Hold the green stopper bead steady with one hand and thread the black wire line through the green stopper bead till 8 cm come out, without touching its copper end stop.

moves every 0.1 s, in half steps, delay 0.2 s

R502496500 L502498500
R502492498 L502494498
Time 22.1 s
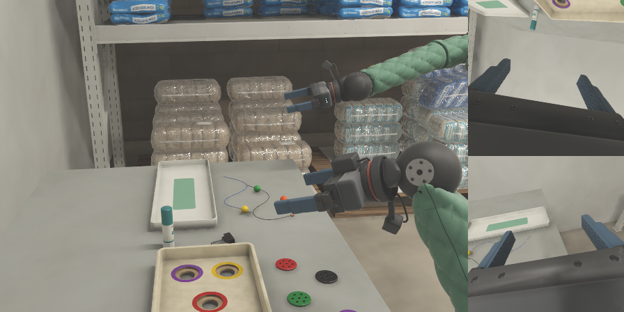C518 R539581621403523507504488599110e706546668 L521577440420534549449504414110e613655349

R504482497e490490504 L504484497e498488502
R504470499e490476504 L504470497e500474502
R504458499e490462504 L504456499e498462502
R504448499e490454502 L502448500e494454503
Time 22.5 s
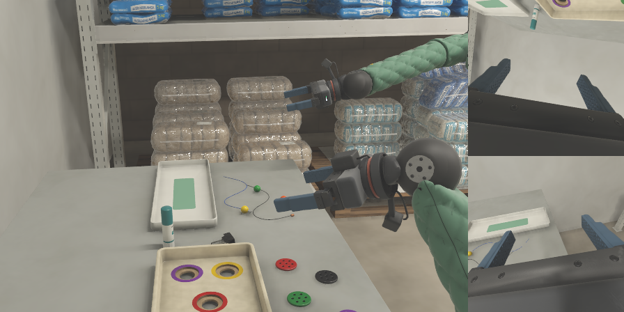C518 R538578621403523507504488599110e706544668 L521575439420534549449504414110e612654349

R502444498e490452500 L502446498e494454503
R502448498e490454502 L502448498e496456503
R502454498e489458504 L504454497e498460502
R504456499e490462504 L504458499e499462504
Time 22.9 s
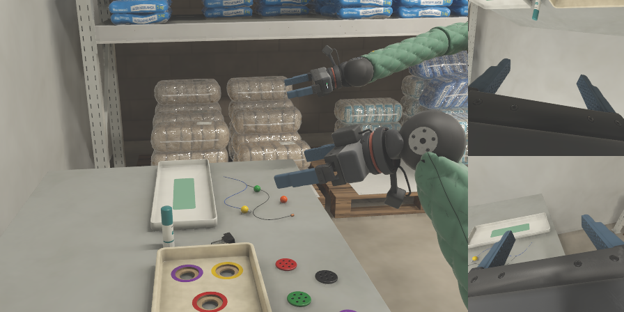C518 R538568621403523507504488599110e706535667 L521564439420534549449504414110e612645349

R504454499e490462504 L504456499e498460502
R504458499e489464504 L502458498e500462502
R502454498e487460504 L502454498e498460502
R502454498e487460504 L502456498e499460504
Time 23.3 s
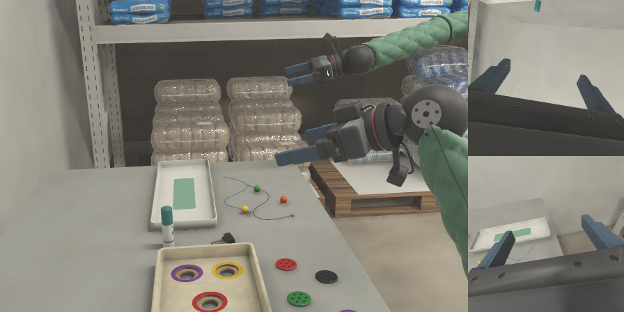C518 R539559621403523507504488599110e706526667 L521556440420534549449504414110e612636349

R504454499e489460504 L504456499e499460504
R504454499e489460504 L504456499e500460502
R504454497e487460504 L504454499e498458502
R502458498e487462506 L504458497e500462502
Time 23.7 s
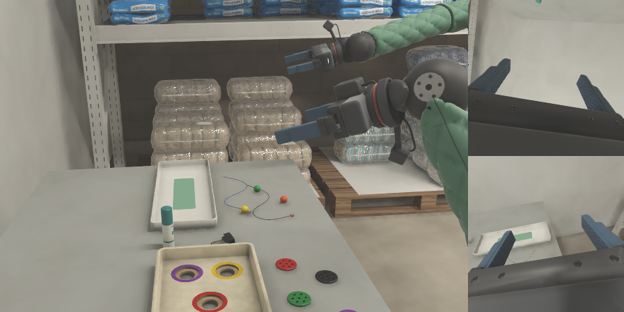C518 R539550621403523507504488599110e706517667 L521547440420534549449504414110e612627349

R502466498e485470509 L502466498e505468503
R504480499e487484508 L502480498e505482503
Re489496506
hold
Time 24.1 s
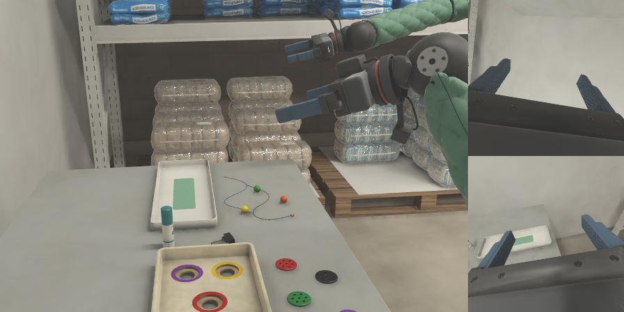C518 R538543621403523507504488599110e706509668 L521539439420534549449504414110e612619349

hold
hold
hold
L502504512504500497500
L499512531507498491500
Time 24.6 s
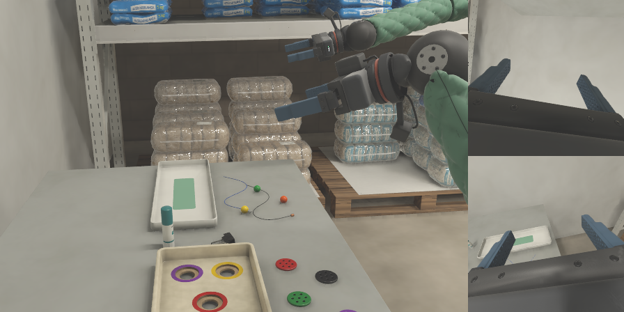C518 R539543621403523507504488599110e706508668 L521539440420534549449504414110e613618349

L494528562511496484500
L490540587514494477500
L488548599518494473500
L488546599517494471500
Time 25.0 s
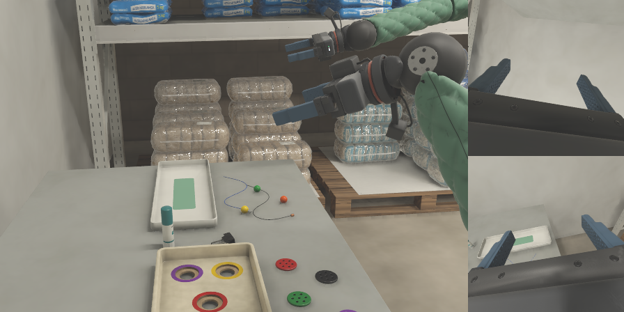C518 R539543621403523507504488599110e706508668 L520543446421537549451511414110e609619355

L488548597517492469500
L490546595517490469500
L490548599519490468500e468526601
R502496498 L490548599519490468500e473526604
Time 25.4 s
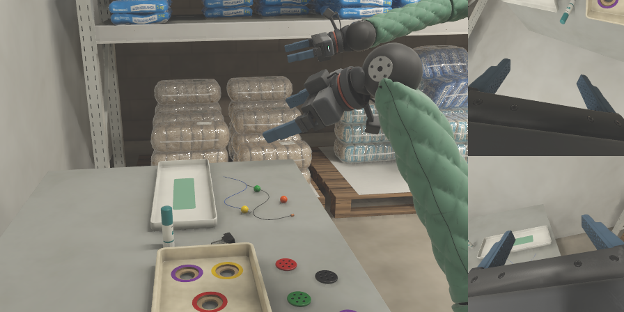C518 R538543621403523507504488599110e706508668 L517553467428547551460532414110e601623372

R502496498 L490550597517488467500e477524601
L491548591515488467500e482518596
L493548590517488467500
L495546588517486467500
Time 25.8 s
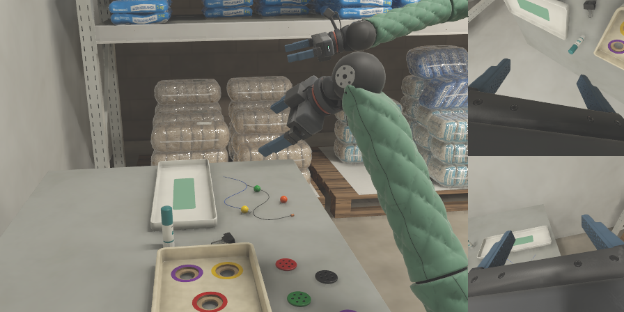C518 R538543621403523507504488599110e706508668 L514565489436557552477551417110e596628393

L494544582515484467500
L494544582513484467500
L495544580513484467500e487490555
L497544576513484467500e485484541
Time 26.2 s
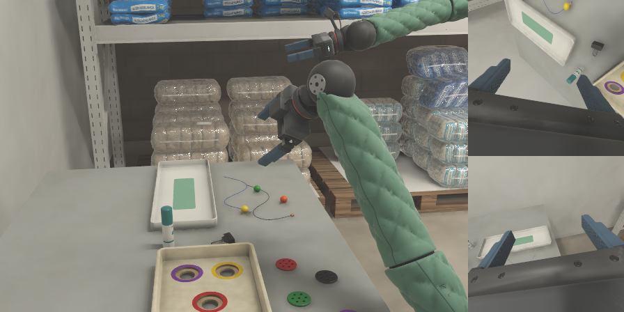C518 R538543621403523507504488599110e706508668 L512575508446565553499563422110e594632411

L496542570513484467500e481478532
L498542569512484465500e484480537
L499538563511484468500e480472528
L501538563509482468460e483474531
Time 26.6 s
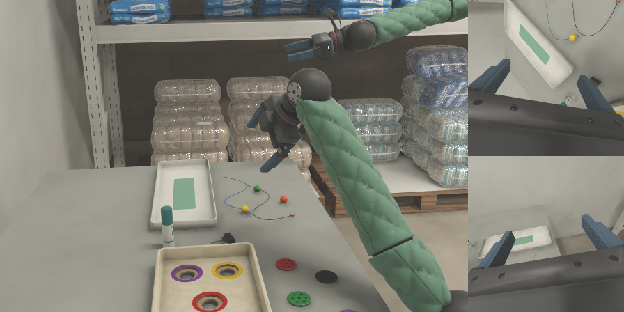C518 R538543621403523507504488599110e706508668 L511586525457573554524566429110e591630421

L500538559508482466460e480470528
L500536557508482466460e483474533
L501536555506482466460e480470528
L503536552506480466468e486476535
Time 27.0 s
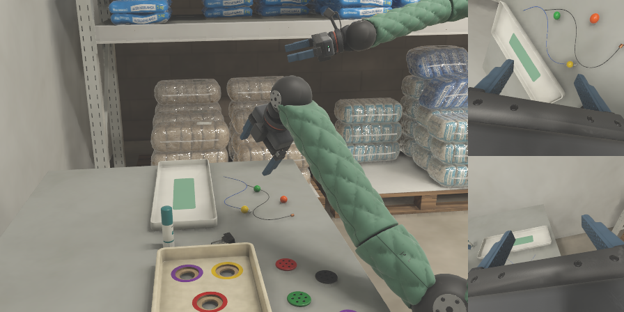C518 R538543621403523507504488599110e706508668 L510596540471579554552560440079e587624428

L502534546504480467500e490482538
L503532544504480467500e488476535
R504496499 L505534542503480467500e490480536
L506530537503482467500e490478534
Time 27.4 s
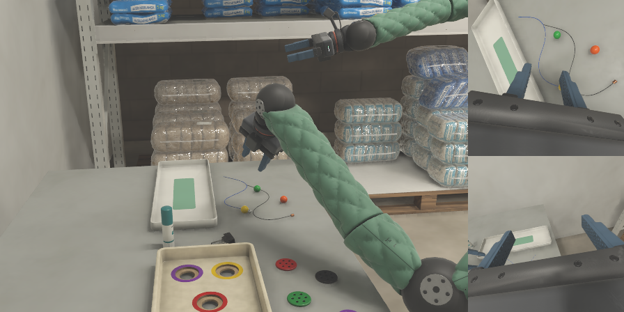C518 R538543621403523507504488599110e706508668 L510603550482582554571549450038e585621433

L508532537503480467500e488476535
L505528532501480467500e486468525
L507528531499480468500e486468525
L509528527499480468500e493480532
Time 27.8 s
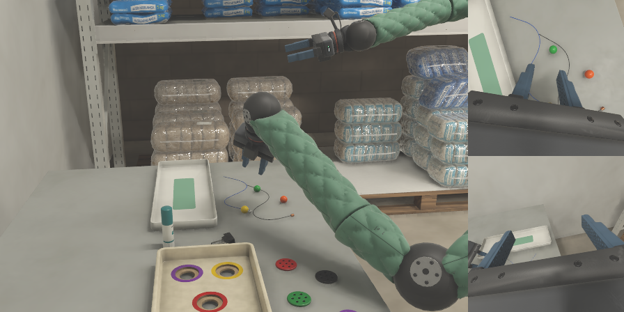C518 R538543621403523507504488599110e706508668 L511612560496585553589526464038e583615439

L508524521499482472500e495484529
L507518515498486478500e491476518
L506514513500492486500e492480515
L506514511499496492500
